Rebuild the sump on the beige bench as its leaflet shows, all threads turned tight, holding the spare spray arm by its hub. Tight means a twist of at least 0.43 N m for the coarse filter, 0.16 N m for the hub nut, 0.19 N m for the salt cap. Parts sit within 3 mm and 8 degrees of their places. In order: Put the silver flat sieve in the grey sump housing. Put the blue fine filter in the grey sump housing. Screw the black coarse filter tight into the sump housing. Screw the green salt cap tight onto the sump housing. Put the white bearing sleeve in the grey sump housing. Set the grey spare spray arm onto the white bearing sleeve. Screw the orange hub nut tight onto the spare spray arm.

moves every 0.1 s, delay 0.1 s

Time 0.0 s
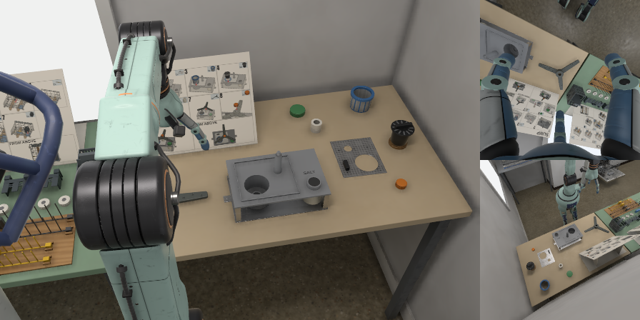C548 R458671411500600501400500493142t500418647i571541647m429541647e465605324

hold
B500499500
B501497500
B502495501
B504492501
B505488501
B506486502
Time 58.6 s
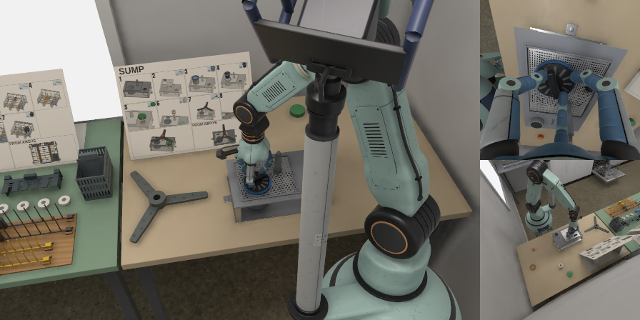C548 R504743453501600500528500596040t500470647i523514646m482518646e551617418

R499500502500515501500m492493500
R499500502501508501500t500506498m491491500
Rt500505498m492491501
Rt500508498i495497498m498490500
Rt500513496i489494496m504487497
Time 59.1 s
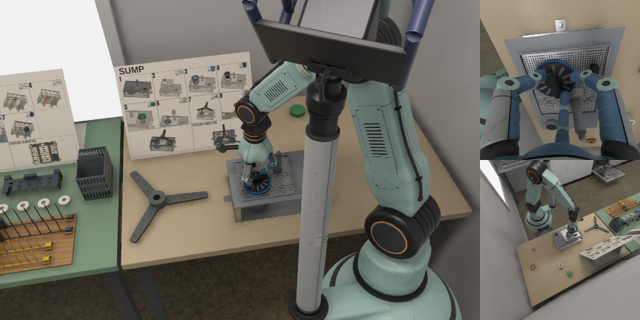C548 R505743453500600500544500590040t500468647i523514646m485519645e552617418

R496500501500500500500t500518494i484490493m510484494
R495500501500491500500
R495500501501482501500t500513495i496497498m501490498
R496497501501481501500t500508497i504503502m493497502
R498494501500486501500t500505498i507505504m492501504
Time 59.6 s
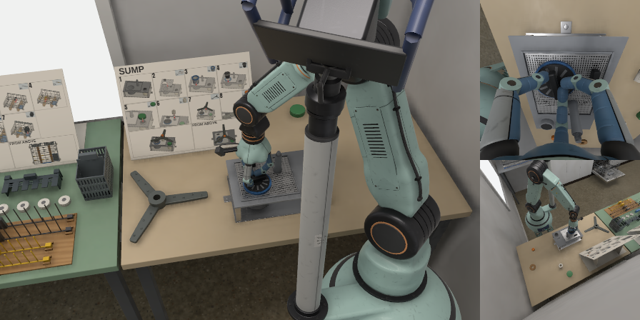C548 R504743453500600500527500596015t500473646i509505640m494508640e551617417

R499490501500492500500t500500499i510507504m488503504
R500486502500496500500t500492500i516509504m481508505
R501478504500496500500t500485501i519511503m478511503
R503469508500493500500i516509502m482510502
R507467517500489500500t500492501
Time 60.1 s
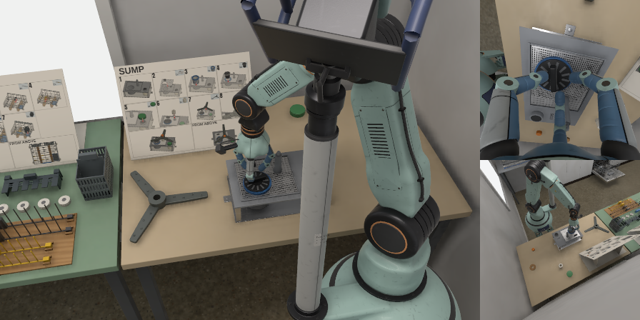C548 R504734454500600500513500599051t500465646i528516646m472516646e556614414

R511469529500485500500
R517477541500481500500
R521485552500477500500
R523496556500474500500
R524504558500472500500
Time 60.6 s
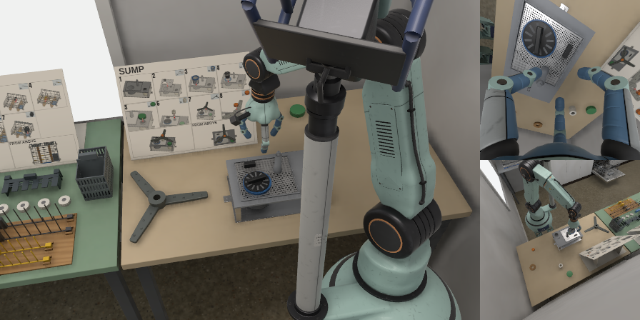C548 R513721475499600500478500598065t500460647i534520646m465520646e560615419

R524510558501471500500
R524514558501470500500
R523517557501469499500
R523520556501469500500
R523523556501470500500
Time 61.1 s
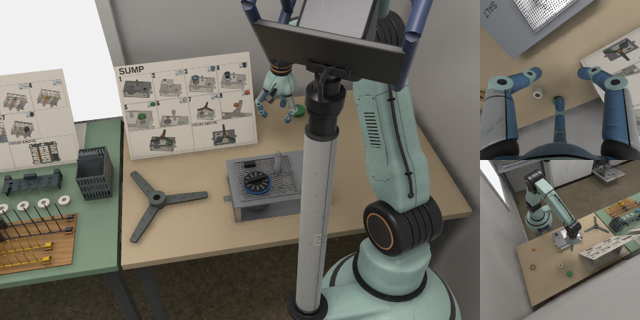C548 R526727506500600499429500570065t500460647i535520646m465520646e559628439

R522525554502472500500
R522529553502473500500
R521531551501476500500
R520534549501478500500
R518535544501482500500
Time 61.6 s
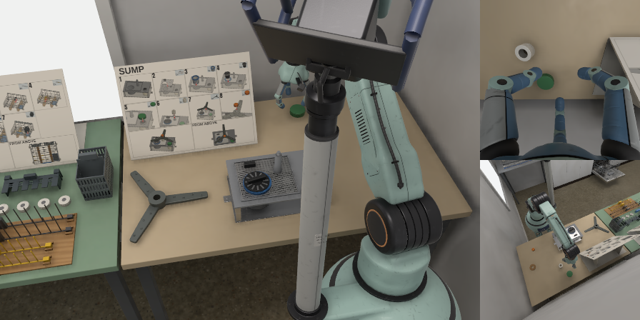C548 R539742535500600499404500527065t500460647i535520646m465520646e560651460

R513535534502488500500
R508531523502494500500
R504523512
R501516504
R500507501
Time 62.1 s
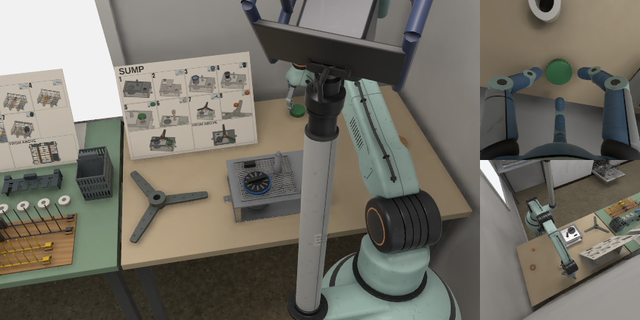C548 R545757549500600500401500511065t500460647i535520646m465520646e562668468

hold
hold
hold
hold
R500505499
R501510499
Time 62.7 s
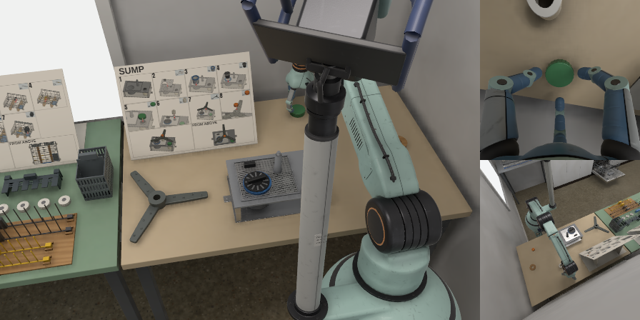C548 R545758549500600500401500511065t500460647i535520646m465520646e562668468

R501513499
R501514499t500505500i496498500m504498500
R500511500
R500506500t500505500i496498500
R500502500t500505500i496498500m504498500
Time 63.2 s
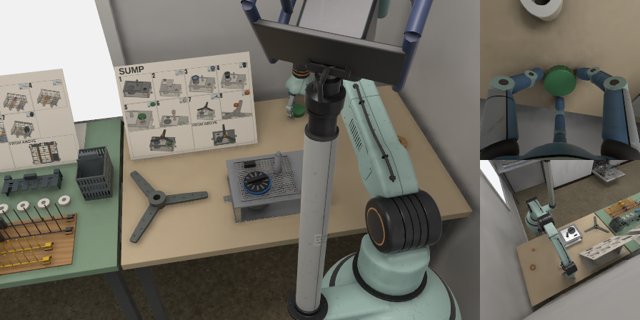C548 R545765549500600500401500511058t500464647i532519646m468519646e561671469

R500501500t500505500i496497500m504498500
Rt500505500
Rt500501500i501500500m503498500
Rt500504499i495497499m504498499
Rt500513496i484491494m514492495
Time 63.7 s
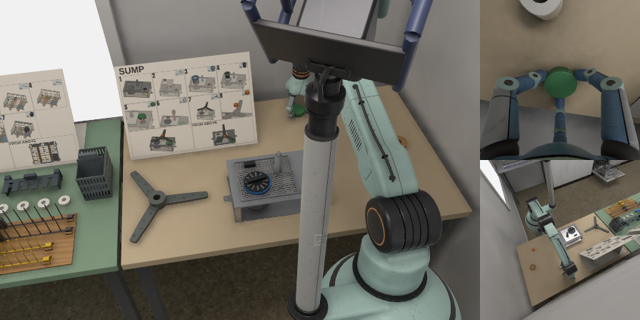C548 R545765549500600500401500511051t500468647i530517647m471517646e561671469

Rt500521492i474485488m523486489
Rt500523490i473484486m526485487
R500499500i474484487
R500495499500499500500t500521491
R500489497500498500500
